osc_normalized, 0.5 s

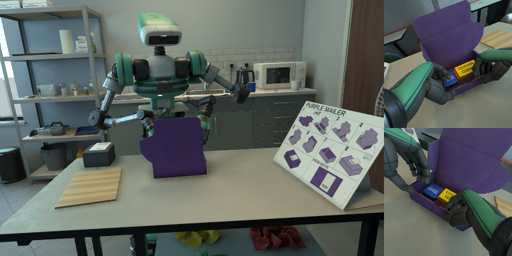R 432 -44 55, 6 38 -92, 100 1 7, 1, tips 17 39 124, 23 57 126, 4 54 124, -12 51 121, -27 52 109. L 452 57 100, -2 -38 -92, -97 22 -7, 32, tips 15 -24 124, 21 -71 125, 4 -71 125, -12 -71 122, -28 -73 109. Base. Camera 1509 -209 456, -94 24 -25, 26 97 -5

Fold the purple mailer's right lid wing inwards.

[-0.003, -0.051, 0.169, 0.001, 0.015, 0.014, 0.67, -0.009, -0.045, 0.001, -0.004, 0.026, -0.006, 0.000, 0.043, 0.002, 0.001, 0.063, 0.005, -0.002, 0.074, 0.000, -0.033, -0.123, -0.257, 0.000, 0.000, 0.000, 0.60, -0.001, -0.049, -0.001, -0.002, 0.044, -0.002, 0.000, 0.050, -0.002, 0.000, 0.066, 0.000, 0.005, 0.053, 0.000, 0.000, 0.000, 0.000]
